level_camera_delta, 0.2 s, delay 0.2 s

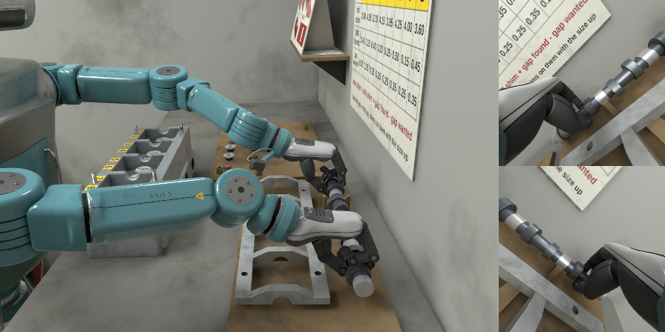R 146 392 531, 43 90 -3, 90 -43 -5, 0, tips 16 38 122, 17 55 122, 6 44 69. L 163 391 819, 43 90 -3, -90 43 5, 3, tips 16 -32 123, 16 -56 124, 7 -44 71. Base. Camera 430, -2 38 93, 100 4 0

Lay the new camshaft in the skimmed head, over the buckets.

R498492502500500499500t504530484i505473485m500500496 L497493499500500500497t504465483i507532481m500500495
